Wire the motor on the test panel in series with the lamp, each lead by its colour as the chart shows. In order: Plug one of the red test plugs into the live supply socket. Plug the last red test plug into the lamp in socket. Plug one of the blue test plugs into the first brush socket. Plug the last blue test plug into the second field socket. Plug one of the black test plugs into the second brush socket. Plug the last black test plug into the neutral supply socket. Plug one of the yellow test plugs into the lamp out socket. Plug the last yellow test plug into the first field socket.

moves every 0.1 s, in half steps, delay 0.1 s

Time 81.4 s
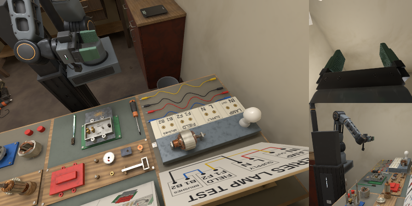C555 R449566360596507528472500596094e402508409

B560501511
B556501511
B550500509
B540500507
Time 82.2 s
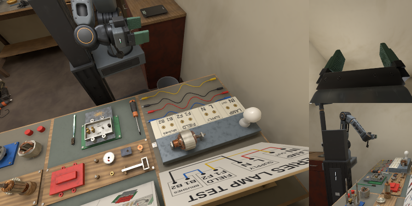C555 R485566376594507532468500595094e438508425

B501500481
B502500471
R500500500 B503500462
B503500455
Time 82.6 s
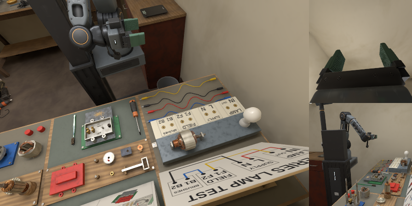C555 R482566373596507526474500597094e438508424

B504500448
B504500442
R500500500 B505500435
B505500430
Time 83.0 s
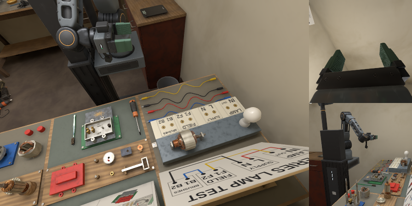C555 R473566365599507510490500599094e438508423

B506500426
B506500422
B506500419
B506500417
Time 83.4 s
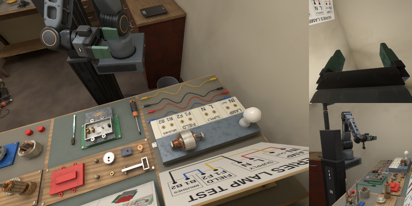C555 R459566356599507488512500599094e438508421

B507500417
R500500500 B507500417
B506500419
B506500421
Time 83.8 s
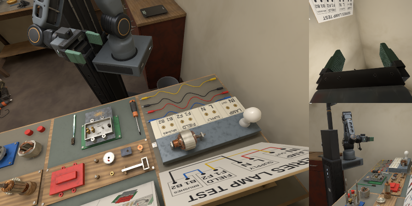C555 R441566351593507464537500593094e437508418

B506500425
B506500429
B505500434
B505500440
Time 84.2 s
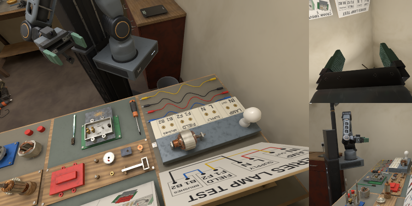C555 R425566350583507444556500583094e436508417

B504500448
B504500456
B503500463
R501500499 B503500472
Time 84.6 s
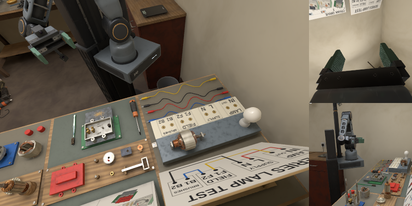C555 R414566351573507432568500573094e434508415

B502500481
B501500490
hold
hold
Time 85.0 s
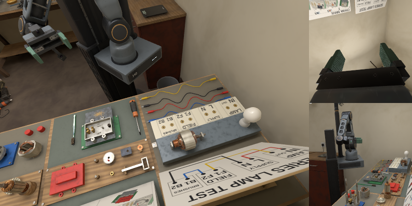C555 R411566352569507428572500570094e434508415

hold
R500502500 B500500500
R500508500e500508500
R500518500e500520500
R500528500e502530501
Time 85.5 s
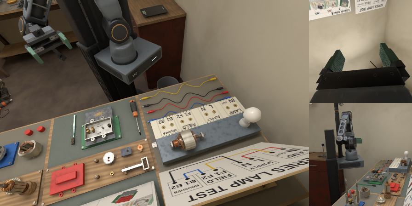C555 R411567352569507428572500570094e434508415

R500538500e500538500
R500546500e497542497
R500550500e494542498
R500548500e494542498
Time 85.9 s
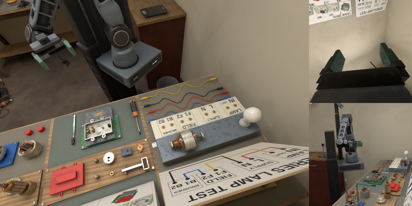C555 R411575352569507428572500570094e434516415

R500542500e498540499
R500538500e502540501
R500538500e502540501
R500540500e500540500
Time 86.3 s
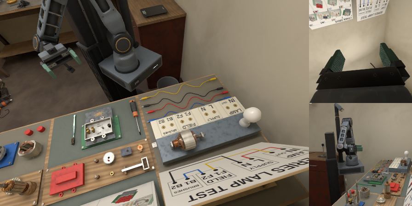C555 R411585352569507428572500570094e433525414

R500540500e500540500
R500540500e500540500
R500538500e502540501
R500540500e500540500
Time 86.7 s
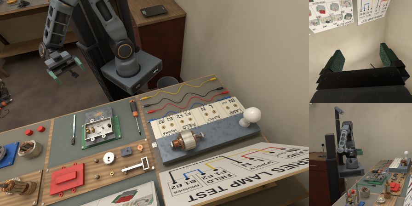C555 R411594352570507428572500570094e433534414

R500540500e502540501
R500540500e502540501
R500540500e502542501
R500542500e500542500
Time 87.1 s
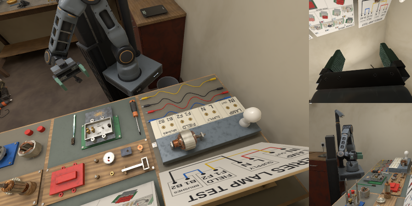C555 R411603352569507428572500570094e433543414

R501540498e500542500
R501540498e500540500
R500540500e500540500
R500540500e500540500
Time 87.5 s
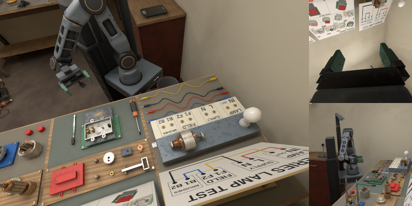C555 R411611352570507428572500570094e433552414

R500538500e502540501
R500532500e506540502
R500524500e509536505
R500514500e506522502
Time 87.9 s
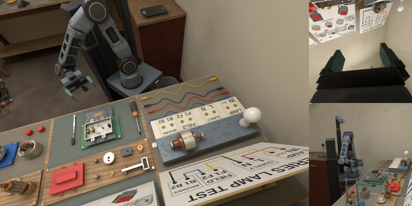C555 R411620352570507428572500570094e433561415

hold
hold
R512502486503496503500
R526502470508490507500
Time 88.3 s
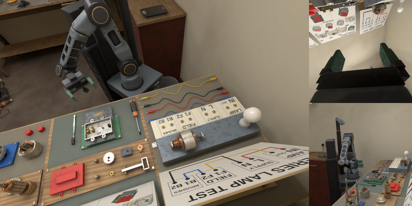C555 R411621352569507428572500570094e434563415

R542498451509482511500
R558496439510478516500
R577490432510476519500
R594482436510478522500
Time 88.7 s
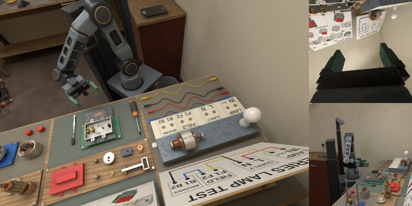C555 R419621342577517438563500578094e436563413

R609474459508482525500
R617470487505488525500
R620468514502492523500
R620472532500492518500
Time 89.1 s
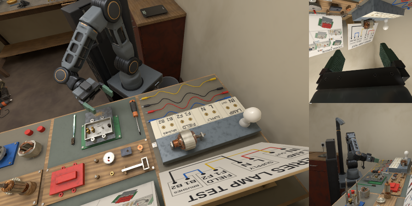C555 R442616333580535451551505586094e446562419

R622476539497486516500
R621480540495482512500
R622486542498478509500
R625492544499474507500
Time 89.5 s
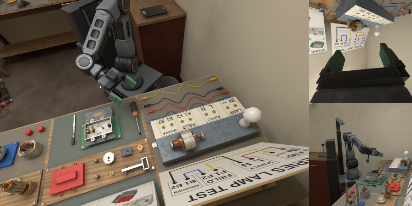C555 R468611339579544458541513590094e452564438

R624496543502472504500
R624500543505470504500
R625506541506470505500
R625512539507470504500
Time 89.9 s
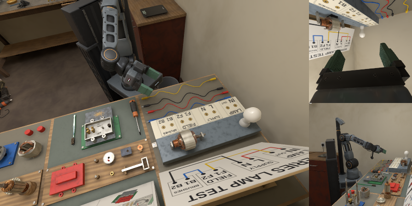C555 R495610348584549474522513597094e445565442

R625518536509472505500
R624522530509474505500
R623526529508478507500
R621530528509480508500
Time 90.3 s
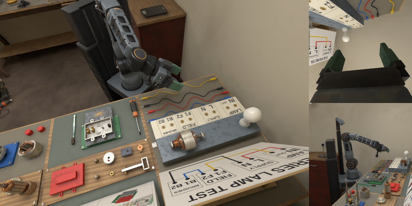C555 R522613355585553495501508600094e443563430

R623534526508484507500
R622538523505486507500
R620540523505488507500
R618544525503492505500
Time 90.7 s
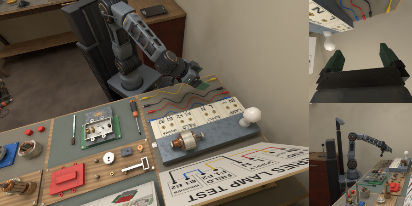C555 R548620361581558508488503599094e453563415

R615546525502494504500
R608544524502494504500
R591540523503492503500
R573534523502492501500
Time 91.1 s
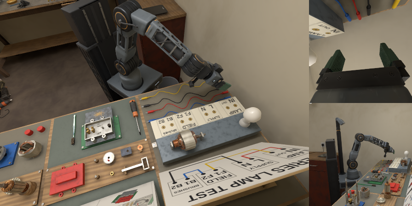C555 R573630366578561514482501598094e470567405

R551526517500492500500
R533518510
R515508505
R504502501
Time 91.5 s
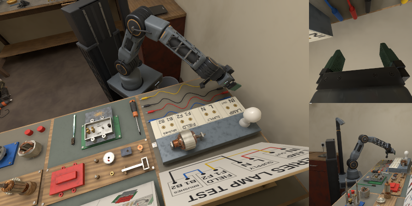C555 R585635369576562519477500597094e480572401

hold
hold
hold
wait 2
R492510493500498500460
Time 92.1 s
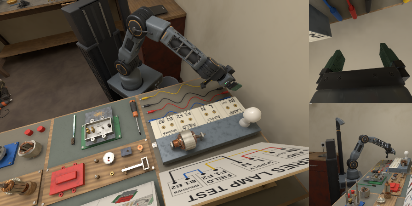C555 R586636370577562518477500597094e481572401

R485522490500498500460
R486540488500498500460
R489554491
R492556493
